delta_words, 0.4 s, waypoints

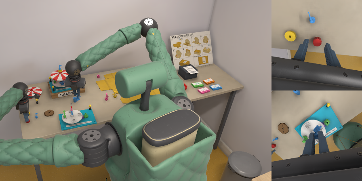R -300 958 1288, -1 98 19, 100 1 -4, 10. L -611 1116 1232, 1 100 0, 31 0 -95, 42. Camera 1155, 4 58 82, 100 -6 0

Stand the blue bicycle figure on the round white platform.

R left 20 up 1 near 74 tipaway 1 cw 16 close 10 L near 1
